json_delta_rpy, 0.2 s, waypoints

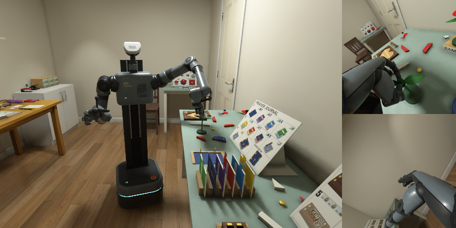R 533 -249 229, 81 56 17, 58 -82 -5, 96, tips 17 -13 122, 29 106 123, 6 107 125, -18 107 121. L 432 421 112, 9 13 -99, 88 -47 2, 6, tips 17 -29 108, 25 -59 109, 6 -45 67, -13 -41 60. Base. Camera 1560 -143 538, -91 27 -31, 28 96 1

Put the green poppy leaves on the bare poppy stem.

{"right": {"position": {"x": 0.0, "y": 0.2, "z": 0.0}}, "left": {"position": {"x": -0.2, "y": 0.7, "z": -9.1}, "rotation": {"roll": -0.5, "pitch": 0.7, "yaw": 0.3}, "grip": 0.00, "thumb": {"thumb_x": 1.3, "thumb_y": -4.3, "thumb_z": -1.2}, "index": {"index_x": -1.0, "index_y": 4.0, "index_z": -2.0}, "middle": {"middle_x": 0.0, "middle_y": 0.0, "middle_z": -0.4}, "ring": {"ring_x": -0.2, "ring_y": -0.9, "ring_z": -1.3}}, "base": {"forward": -0.3, "left": 0.0, "turn_left": 0.0}}
